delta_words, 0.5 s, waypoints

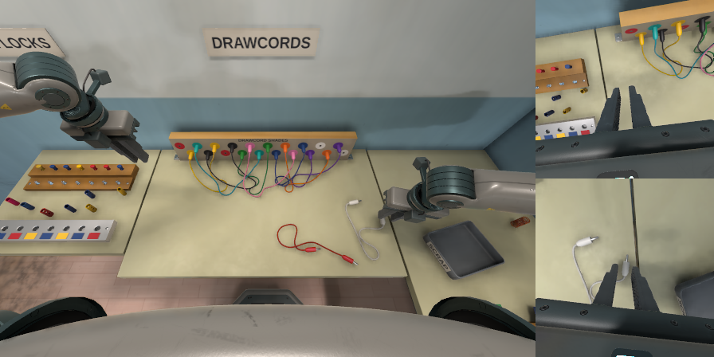R 368 615 275, 5 98 20, 97 0 -23, 26. L -352 460 379, 1 98 21, 100 -1 0, 17. Base. Head 0 56. Camera 664, 0 83 56, 100 0 0

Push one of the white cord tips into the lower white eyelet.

R down 8 near 2 tipaway 0 L left 15 up 2 near 3 tipleft 1 B500500500
